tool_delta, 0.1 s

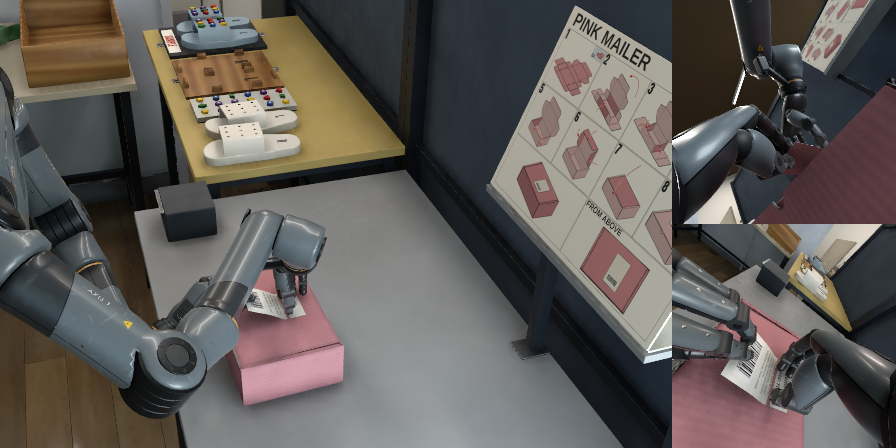R -79 953 1198, 2 100 0, -17 0 99, 27, tips 17 25 123, 25 68 124, 6 68 124, -14 68 121. L -153 931 1170, 67 32 67, -33 94 -12, 0, tips 17 -38 124, 24 -52 125, 6 -53 124, -13 -48 121. Base. Camera 1053, 1 55 84, 100 -1 0

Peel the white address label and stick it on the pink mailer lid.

R501498513500501500499t499502501i500500501m500500501r500500500 L500497501488500505501t500502500i500498500m500497500r500497500 B500500500
